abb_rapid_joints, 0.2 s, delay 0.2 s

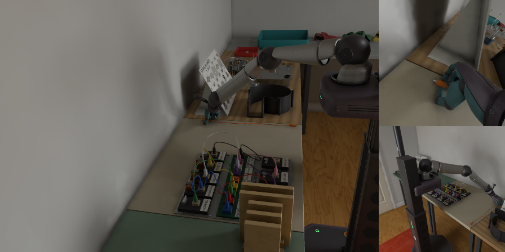R joints 30 104 23 31 89 -36 -52, 696 -354 -4, 34 0 -94, 1 -100 1, 13, tips 17 27 106, 17 67 107, 6 44 75, -10 40 66, -22 39 60. Torso joints 863. Base. Camera 279 1360 885, 25 -85 -46, -97 -25 -6
MoveAbsJ [30.3,103.6,22.9,30.5,89.0,-35.6,-51.9], vmax, fine, tool0;
g_MoveTo 13.0;
Set_thumb [17.3,27.3,105.8];
Set_index [17.3,66.9,107.4];
Set_middle [5.9,43.6,74.7];
Set_ring [-9.9,40.3,66.5];
Set_little [-21.5,39.3,59.6];
Set_torso [863.0];
Set_base [0.0,0.0,0.0];

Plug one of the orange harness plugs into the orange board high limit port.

MoveAbsJ [30.3,103.6,22.9,30.4,89.0,-35.7,-51.9], vmax, fine, tool0;
g_MoveTo 4.2;
Set_thumb [17.2,32.2,105.8];
Set_index [18.7,58.5,107.6];
Set_middle [5.8,43.5,74.9];
Set_ring [-9.9,40.3,66.3];
Set_little [-21.1,39.3,59.3];
Set_base [0.1,0.0,0.0];
